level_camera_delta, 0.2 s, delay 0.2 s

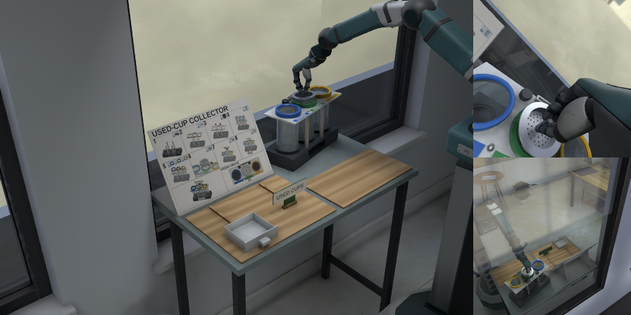R 227 816 1922, 5 100 -6, -68 8 73, 5, tips 15 34 124, 21 53 125, 4 54 125. Base. Camera 1077, -1 50 87, 100 3 0

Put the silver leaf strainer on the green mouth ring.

R502504499504500504495t499510497i500496499m500493496 B500500500
